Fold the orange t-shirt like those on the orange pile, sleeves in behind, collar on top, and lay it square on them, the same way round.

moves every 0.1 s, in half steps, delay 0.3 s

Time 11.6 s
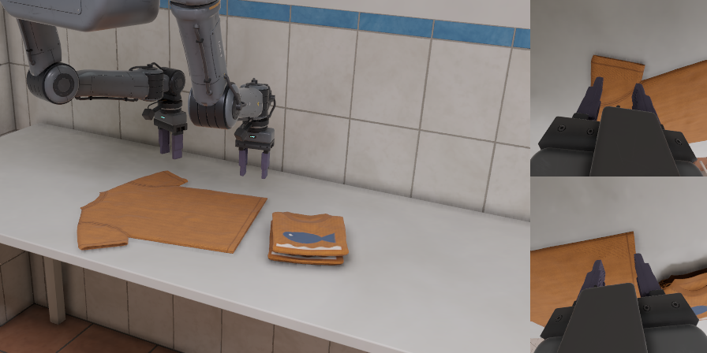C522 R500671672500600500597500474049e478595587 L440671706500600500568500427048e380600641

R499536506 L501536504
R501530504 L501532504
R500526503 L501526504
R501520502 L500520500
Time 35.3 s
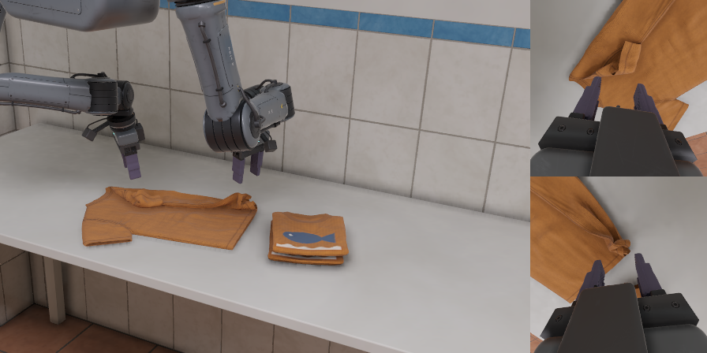C522 R495663652494598518567490573051e489598563 L422662655511598516531512406054e342594609

R506510508491476495500 L500510510493528508500e509504508
R505510506492478496500 L499510511493526508500e512504506
R505508506492480496500 L500508510495526506500e512504506
R505508506494482495500 L501508507496524505500
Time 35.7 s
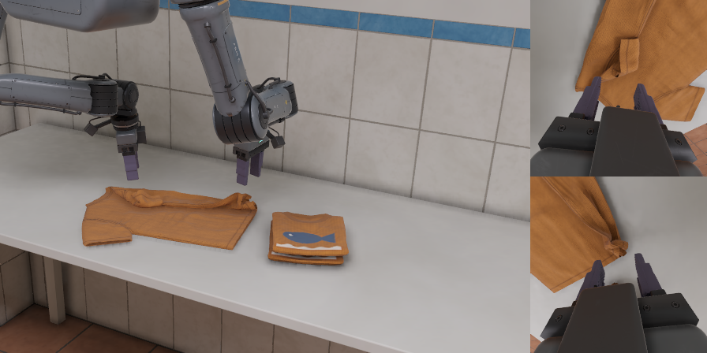C522 R497665654496599510551493586051e493596571 L422665657507599509508509401054e343595613

R502510506495482496500 L501510507495520506500
R502510503495484496500 L498508507495518506500
R505506504495486496500 L501506507495516504500
R504506505496488498500 L498508504497514502500
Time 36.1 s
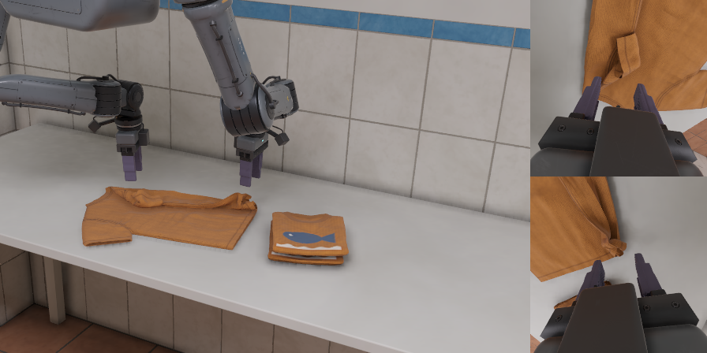C522 R498667656498600504537497593051e495594576 L421667659503600504488505401054e345596615

R502506503496490498500 L500506503498512504500
R501502502497494500500 L500502503500508503500
hold
hold
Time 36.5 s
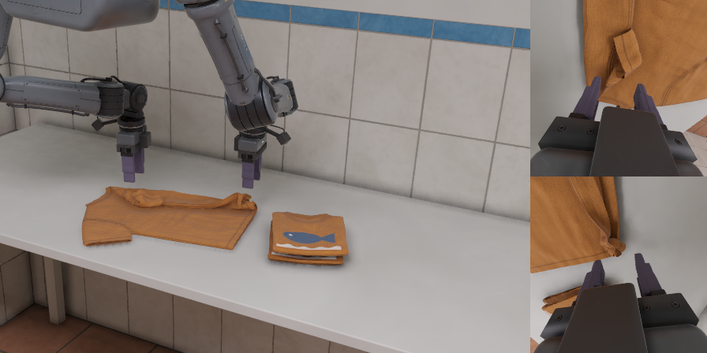C522 R498669656500600501527499596051e497592580 L421668660500600501477501403054e347597616

hold
hold
hold
R498506501500500500486 L500506500500500500484
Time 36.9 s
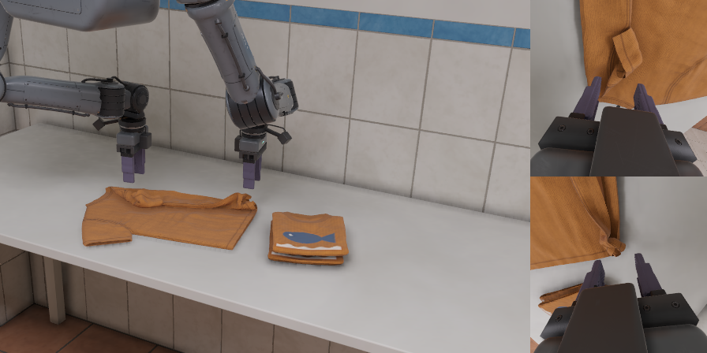C522 R499669657500600500526500597051e497592580 L421668661500600501474501403054e347597617

R497512502 L502512499
R498516504 L500518497
R498520504 L500520497499500498500
R498522504 L503522498
R498524504 L503524498
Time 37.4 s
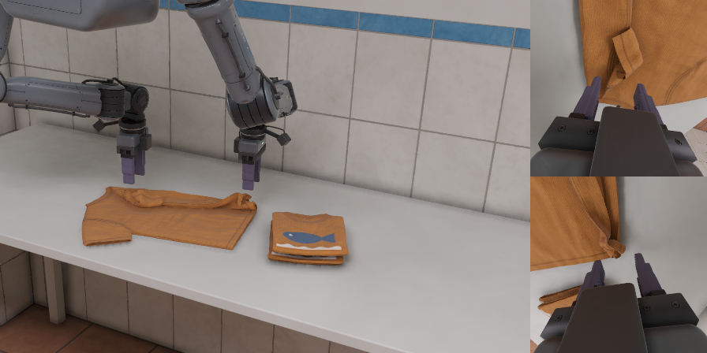C522 R498671657500600500526500597044e497592581 L421670661500600501474501403054e348597615

R496524505 L502526499
R496524505502500499500 L500526497
R496522505 L501524494
R500520503 L500520497
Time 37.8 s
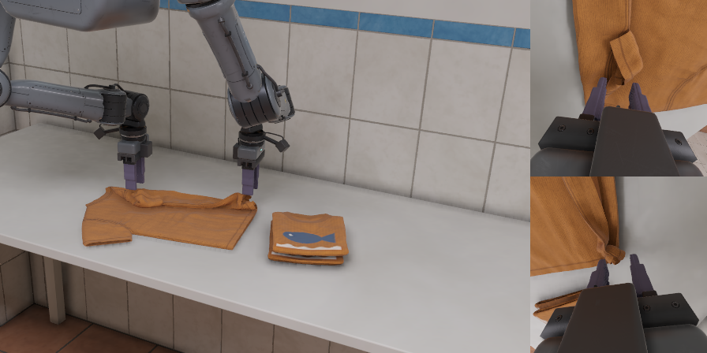C522 R498676658500600500526501597037e498591582 L422676660500600500474500403038e351597612

R498516504 L502518499
R498512504 L502512499
R500506503 L502506499
L500502500
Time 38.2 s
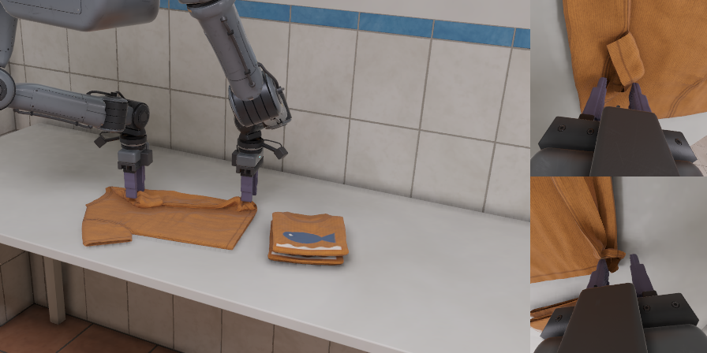C522 R497681659500600500526500597037e498590583 L422681659500600500474500403038e354597610

hold
hold
hold
R499500498500500500464 L500500500498500501462
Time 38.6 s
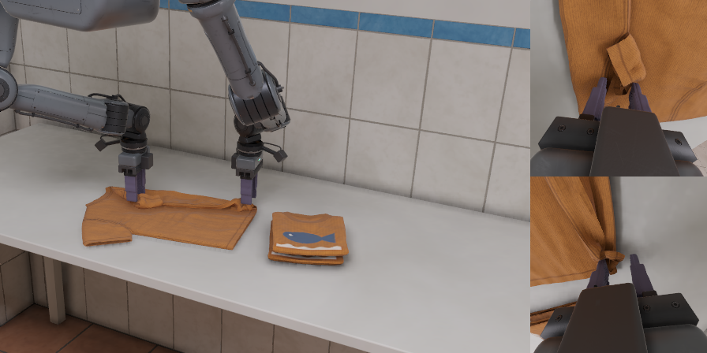C522 R497682659500600500526500597037e498590583 L422682659500600500474500403038e354597610

hold
hold
hold
hold
hold
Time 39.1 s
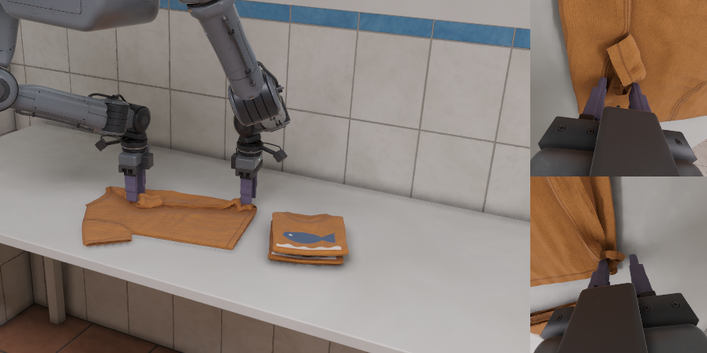C522 R497682659500600500526500597020e498590583 L422682659500600500474499403030e355597610

hold
hold
hold
hold
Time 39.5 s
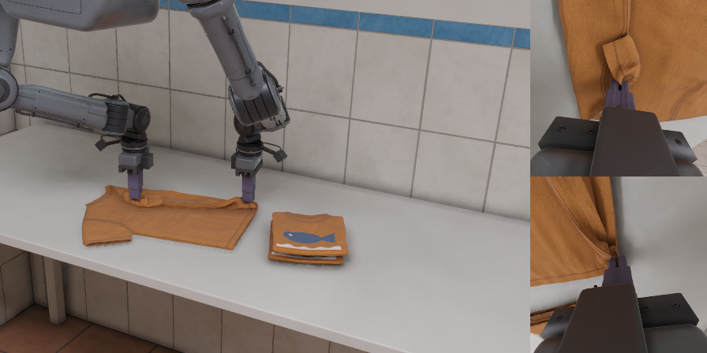C522 R497682659500600500526500597003e498590583 L422682659500600500474499403004e355597610

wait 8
R501498502 L501488504
R504494502 L502478509
R505490504 L501472512
R506490505 L501470512
R506490505 L503466513502500499500
R505490504 L504466518
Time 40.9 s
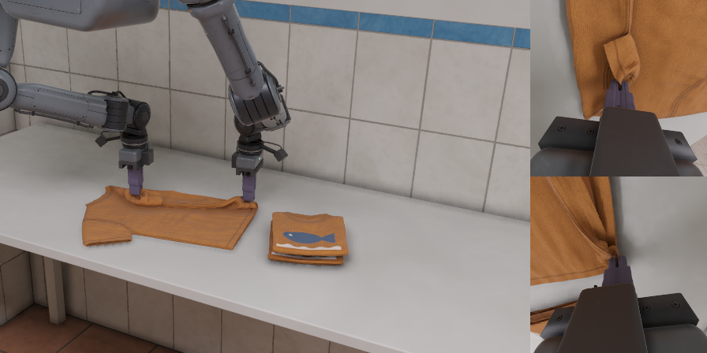C522 R497681660500600500526500597003e498590583 L422678661500600500474499403004e353597612

R505488504 L504466518
R506488505 L505464519
R506490508 L506464524
R506492508 L505466526
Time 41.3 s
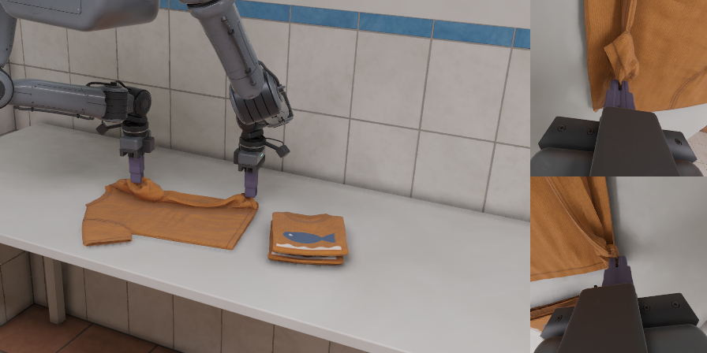C522 R499678661500600500526500597003e499590584 L423670664500600500474500403004e351598616

R508490507 L506470531
R506490505 L507474532
R506492508 L508476537
R506494508 L510478538
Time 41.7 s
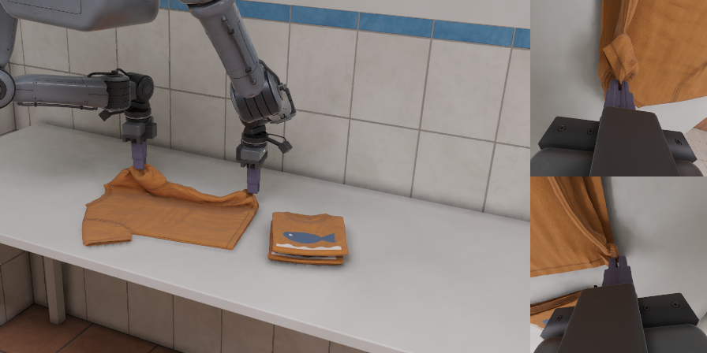C522 R500676662500600500526500597003e499589585 L424663670500600500474500403004e351598621

R506496508 L509480541
R506496508 L510484538
R506496508 L508486539
R506498508 L508488539
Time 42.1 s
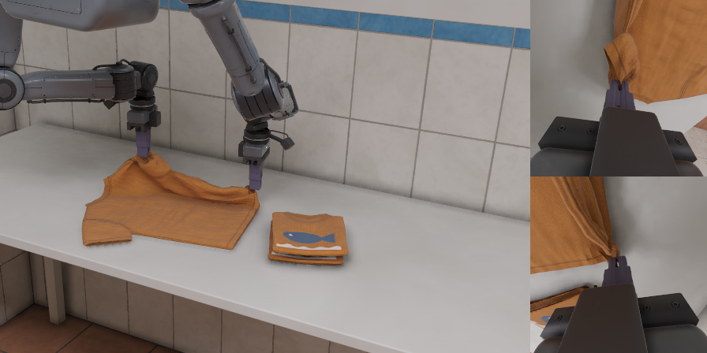C522 R502674664500600500526500597003e500588587 L426658679500600500474500403004e355600625

R505498506 L508488537
R503498508 L509490534
R503498508 L507492532
R502498506 L507492528
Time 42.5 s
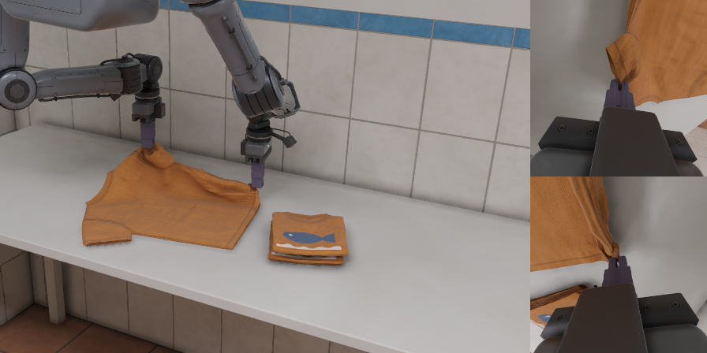C522 R503674665500600500526500597003e500587589 L428655687500600500474500403004e360601629

R501498502 L504496515
hold
hold
hold
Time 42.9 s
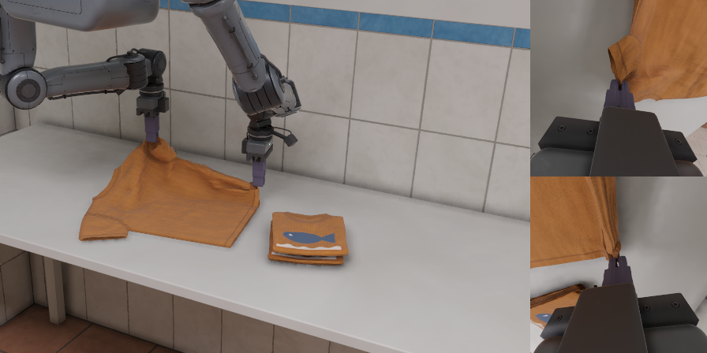C522 R503673667500600500526500597003e500587590 L429653693500600500474500403004e363601632

hold
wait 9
R500500500503500500500 L492506503502500499500
R500500500504500499500 L486512505503500498500
R499500498504500499500 L484516505504500499500
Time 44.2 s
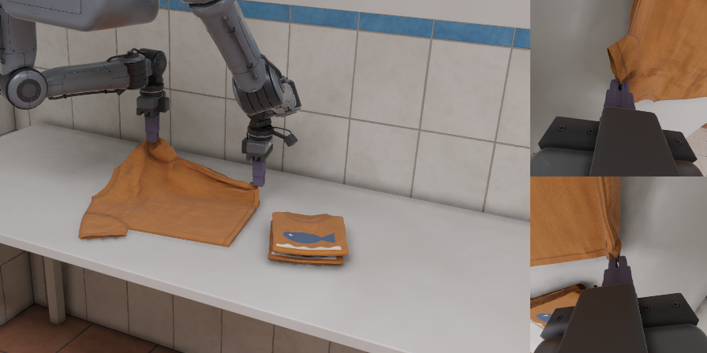C522 R503673667500600500526500597003e500587590 L429653693500600500474500403004e363601632

R499500498504500499500 L483518508507500499500
R500500500506500498500 L482520509507500499500
R499500498506500498500 L482520506506500498500
R499500498506500498500 L481520505506500498500
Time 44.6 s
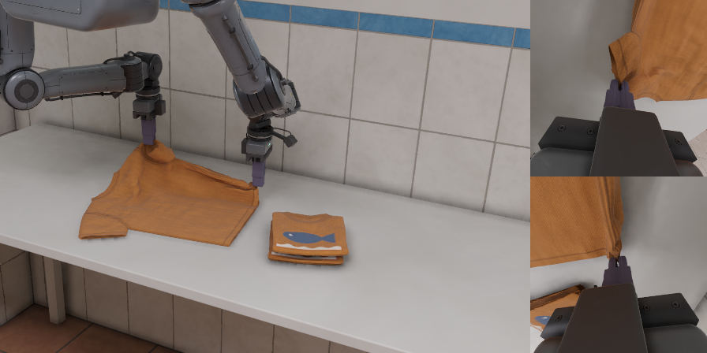C522 R503673666501600504526496597003e501588587 L426657694501600504474504403004e362601629

R500502497509500498500 L480520503509500498500
R499502496509500498500 L480518500509500498500
R498500494509500498500 L480518498509500498500
R498500494510500497500 L484516495512500496500e488496471
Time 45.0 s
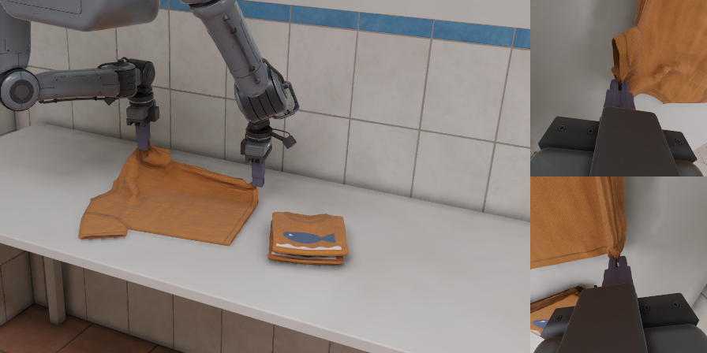C522 R503673666502600509526491596003e502589583 L422661695503600509474509404004e359600625

R498500491515500496500 L483514488515500496500e483494465
R496502485516500495500 L485512481516498495500e469490466
R495502484519500495500 L486510478519500495500e458486469
R493502485521500494500 L484508477521500494500e457484470
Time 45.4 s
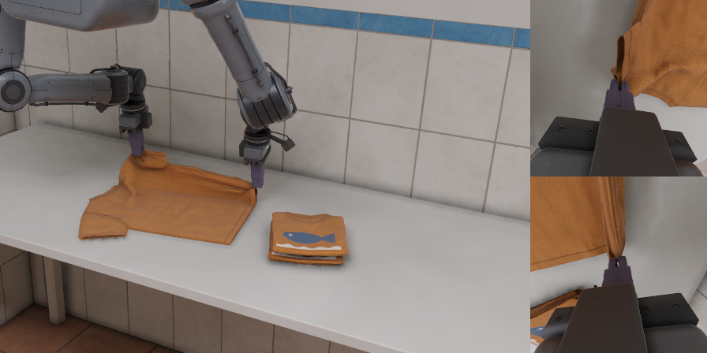C522 R503673665504598517526482595003e504591575 L418665694505598517474518405004e356599618

R496502482521498494500 L489508473521500494500e459482471
R496504482521500494500 L491510472521500494500
R496504485522500496500 L492510473521500494500
R495506484522500496500 L492510473521500494500
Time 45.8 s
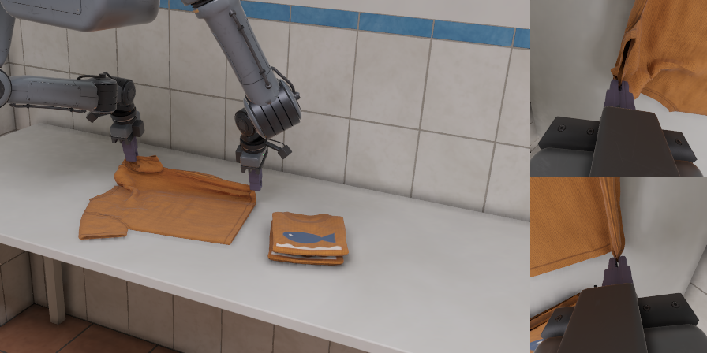C522 R501674661508595531524468591003e508590562 L415667688509594532476533409004e347596612

R496506485521500494500 L493512475519500495500
R496508485518500494500 L494514476519500495500
R497508490516500495500 L494516479519500495500
R499508488518500496500 L494518482518500496500
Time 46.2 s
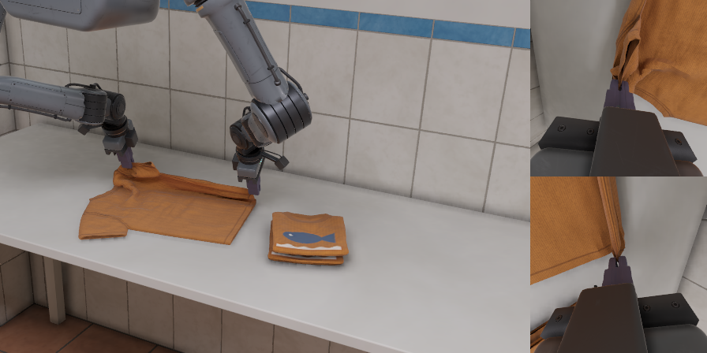C522 R500675657512588546523453585003e511589552 L413670682513588545477547415004e341592606

R497508490518500496500 L495518484515500496500
R497510490516500495500 L497518487515500496500
R498510491514500495500 L497518487515500496500
R499508493512502496500 L496518488515500496500
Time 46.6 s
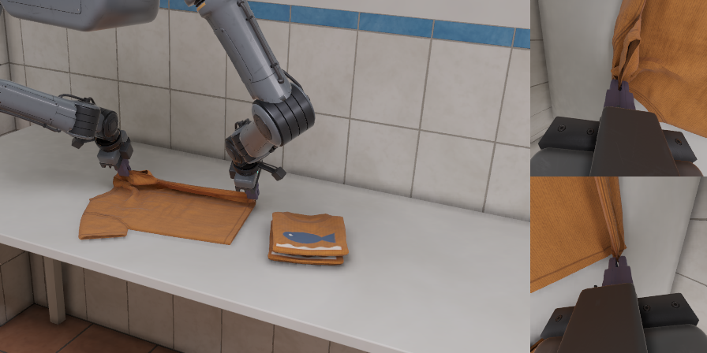C522 R500677655514581557521441578003e511588547 L412673678515581557479559422004e339590603

R499508493513502497500 L497516490512500496500
R497508492513500497500 L497516490510500497500
R498508494510500497500 L498514491510500497500
R500504497506500498500
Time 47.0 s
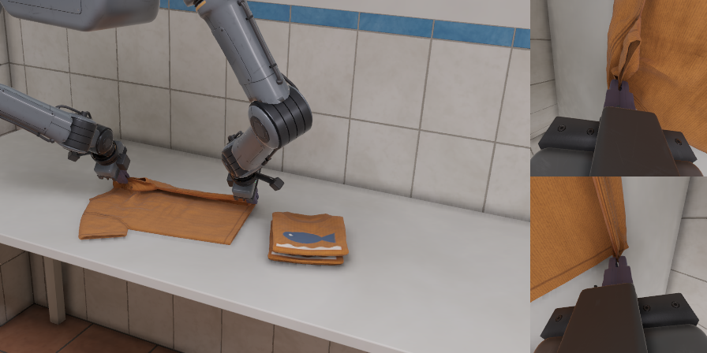C522 R499679653517574565520433572003e509589544 L411677675518574565481567428004e339590601

L500502500
hold
hold
hold
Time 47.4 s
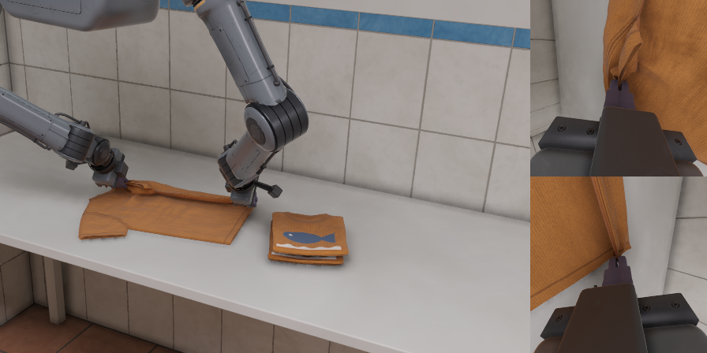C522 R499680652518571569518429568003e508589543 L411679674519571568482571432004e340590601

R500500500
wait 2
R499500498 L500500497
L499500493
R498502497 L500502490
R496502495 L501502489
R496500495499500498500 L503502488501498502500
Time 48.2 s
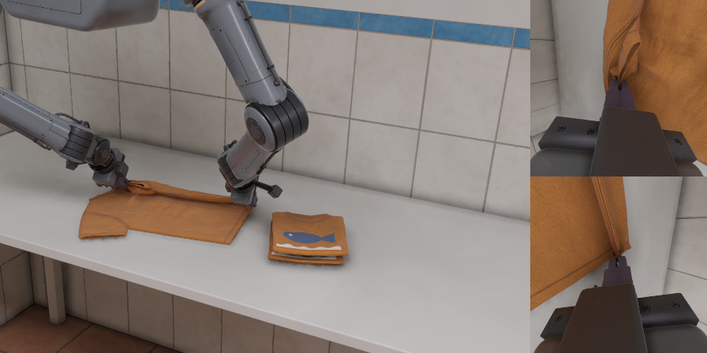C522 R499680652518571568518429568003e508589543 L411679673519571568482570431004e340590600

R499500496 L502502486
R500500497 L503500490
R499500498 L499500493
hold
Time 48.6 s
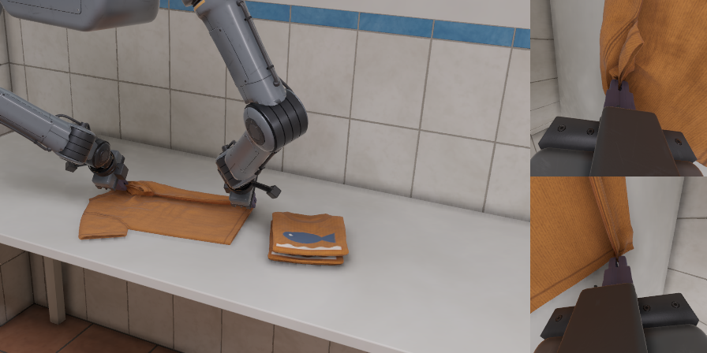C522 R499680651518571568518430569003e508589543 L412680671518571568482571432004e341590599

hold
R500500500
hold
hold
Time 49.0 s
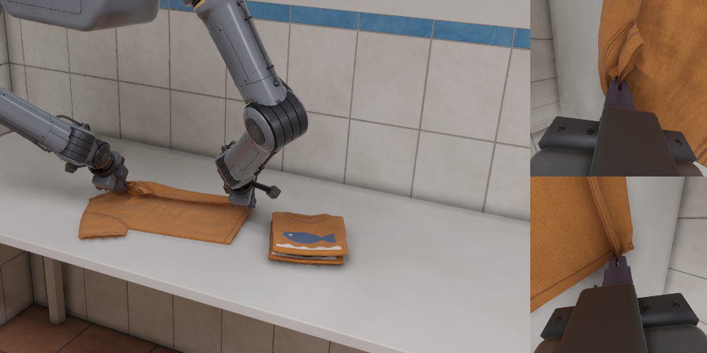C522 R498680651518571568518430569003e508589543 L412680670518571568482571432004e341589598

R500500500500500500529 L500500500500500500528
hold
hold
hold
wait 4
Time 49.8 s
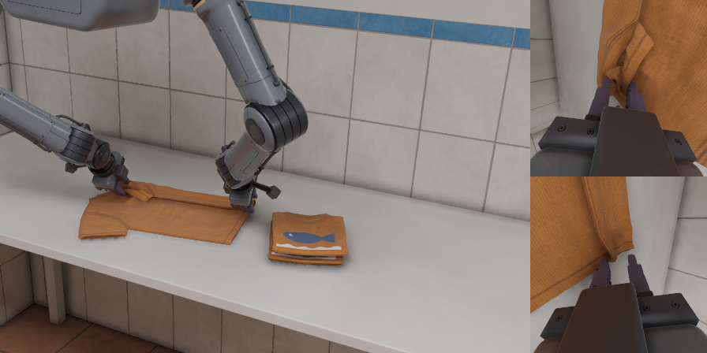C522 R498680651518571568518430569032e508589542 L412680670518571568482571432032e341589598

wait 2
R499498498 L500498497
R498492494 L499494493
R496486488498500501500 L497488487497500500500
R495484484496500501500 L496484482
R493484485496500501500 L498482481496500501500
R494484482496500501500 L497482480496502501500
R491480479494500502500 L496480475496502501500
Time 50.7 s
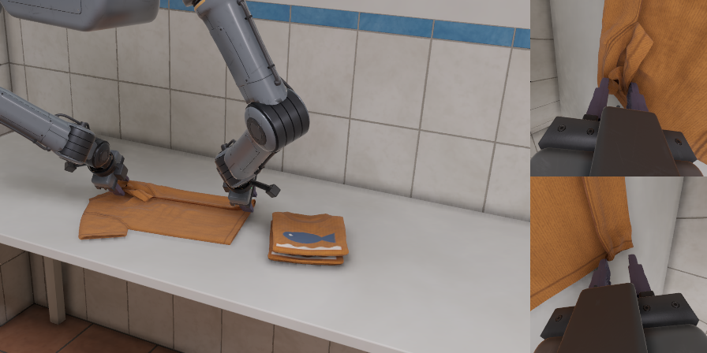C522 R498678649518572567518430569032e509588540 L411678668518572568482570431032e340588596

R490480475491500505500 L495478471491500502500
R492478473488500504500 L496476465485500504500
R491478472482500504500 L496476462481500505500
R487478470479500506500 L495476458479500506500
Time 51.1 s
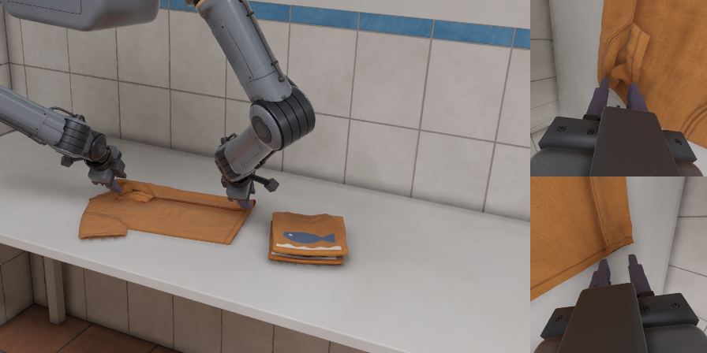C522 R496674645517575564519434572032e511585536 L410673663518574565481567428032e337585593

R486478465478500507500 L494476454479500506500
R486480463478500507500 L495480448479500506500
R485482461476500506500 L494482447478500507500
R485486461476500506500 L492486448478500507500
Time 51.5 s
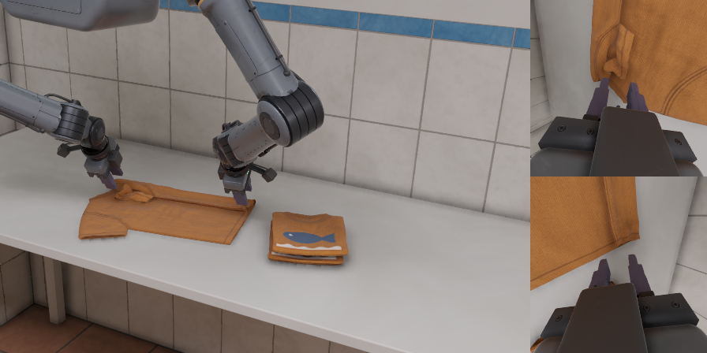C522 R493669638514584553522445581032e515582532 L409668654515584553478555419032e335581588

R486492463479500506500 L492492448479500506500
R487496464479500506500 L494496447479500506500
R486500465478500507500 L493500449478500507500
R487506467479500506500 L494506454479500506500
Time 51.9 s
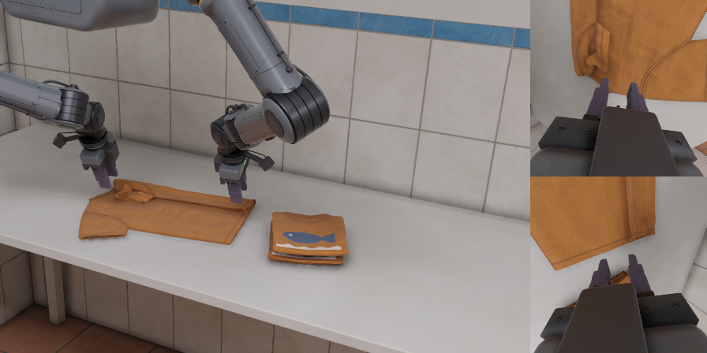C522 R490665629510592538524461589032e515581530 L408664642511592538476540411032e336577583

R487510470479500506500 L494512457481500505500
R487512470479500506500 L494514457481500505500
R489514473481500505500 L494516459481500505500
R490516475482500504500 L496516462484500505500
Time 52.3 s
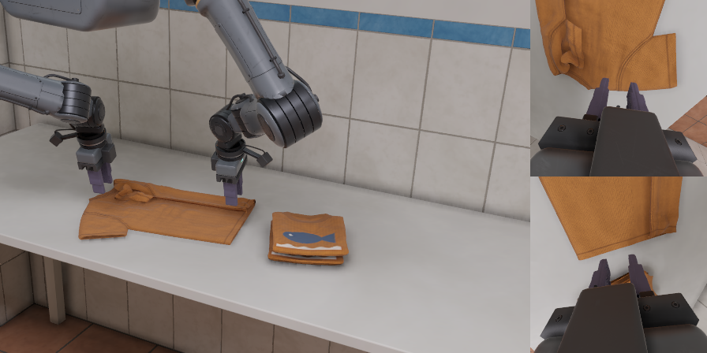C522 R488666621506597523525476594032e511584531 L407665631506597523475524406032e338576580

R492514476484500505500 L496516465484500505500
R491514479485500504500 L495516468485500504500
R492514481487500503500 L495516474487500503500
R492512483488500504500 L496512478490500503500
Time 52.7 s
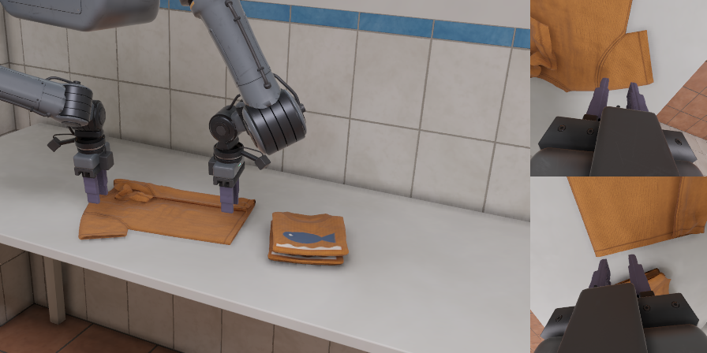C522 R485669615503600510526490596032e505589535 L406668622503599510474510404032e340576578

L500506487494500502500
R500500497
L500500500
hold
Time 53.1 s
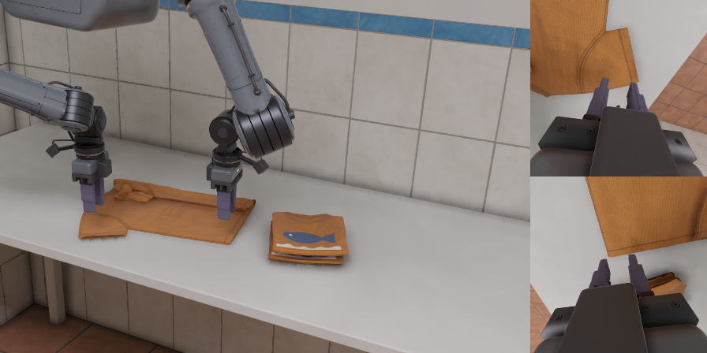C522 R484671612500600501526500597032e502591538 L405671616500600501474501403032e341576578

hold
R501508502 L500508500
R501516502 L499516498
R500522500499500498500 L498522497
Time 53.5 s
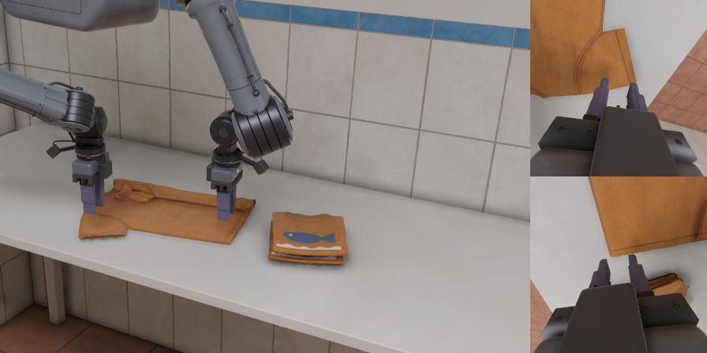C522 R484671611500600500526500597032e502591537 L405671616500600500474500403032e341576578

R500526500 L496526495
R500530500 L496530495
R502532499 L496532495e511500494
R501532502 L496530495
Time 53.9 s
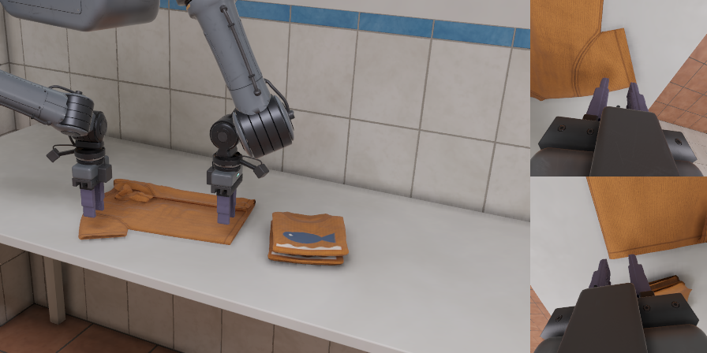C522 R484675612500600500526500597032e502591538 L404675616500600500474500403032e342576578

R501528502 L498528494
R500522500 L498522497500498500500
R500518500 L498516497
L498510497
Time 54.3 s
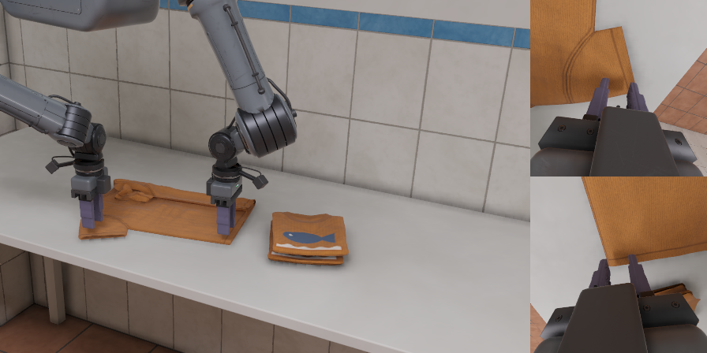C522 R484682612500600500526500597032e504591539 L404682614500600500474500403032e344577577

R500502500
hold
R500500500500498500500
hold
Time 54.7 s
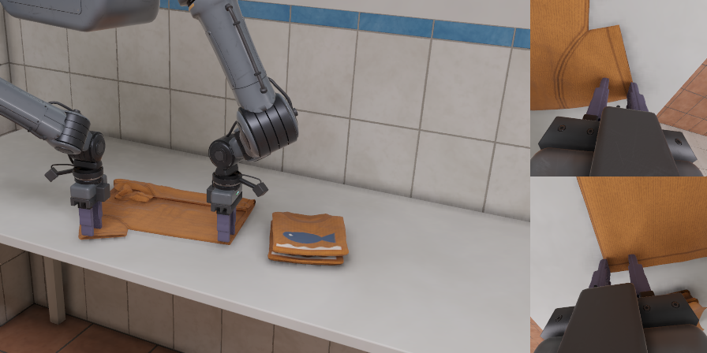C522 R484685612500600500526500597032e504591539 L403685614500600500475500403032e344577577

hold
R500502500 L500502500
L500504500
R500502500 L500504500
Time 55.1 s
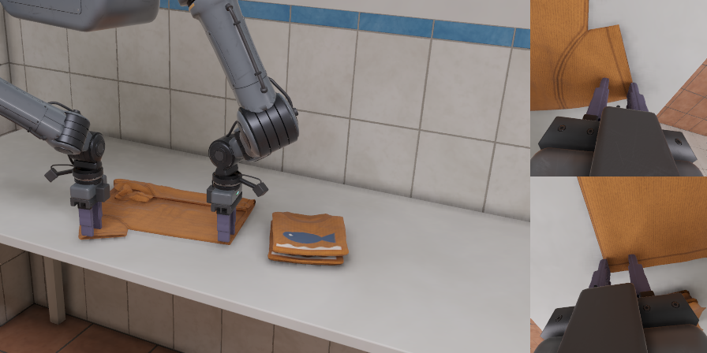C522 R484685612500600500525500597032e504591539 L403685614500600500475500403032e344577577

R500502500 L500504500
L500504500
R500502500 L501504502
L501506502
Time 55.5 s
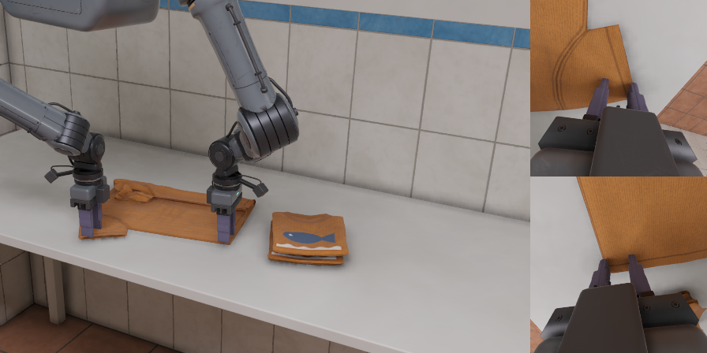C522 R484686612500600500525500597032e504591539 L403686614500600500475500403032e344577578

R500502500 L500506500
hold
hold
hold
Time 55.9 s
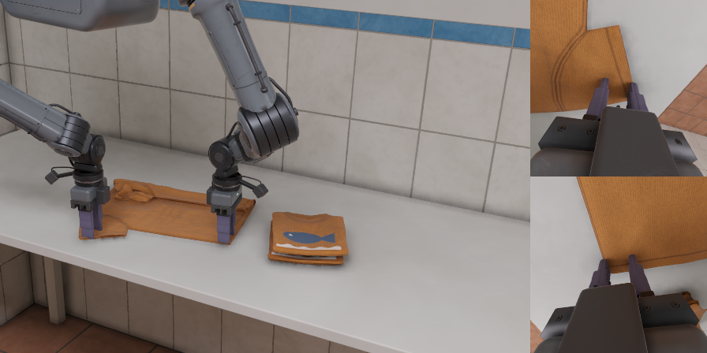C522 R484686612500600500525500597032e504591540 L403687614500600500475500403032e345578578

R501500502500500500490 L501504502500500500490
R501502504500500500490 L501504504500500500490
R502502509500500500490 L503504508500500500490
R502502509500500500490 L503504510
R503504508500502500490 L502504509500500500490
R502504506500500500491 L502504509500500500490
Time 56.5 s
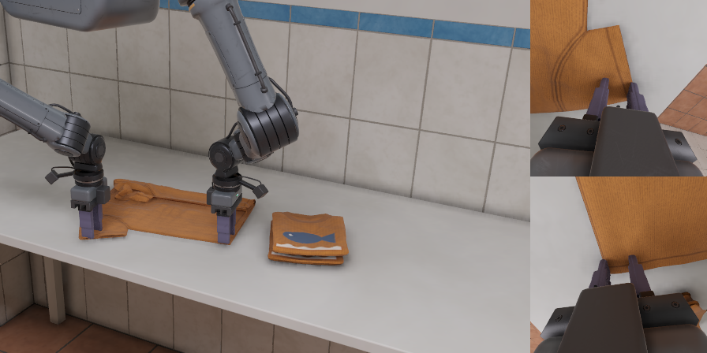C522 R484687612500600500525500597022e504591540 L403687614500600500475500403031e345578578

R502504506500500500494 L500504510500500500490
R503506508 L501504512500500500490
R502504506 L501504507501500502490
L500506503503500500494
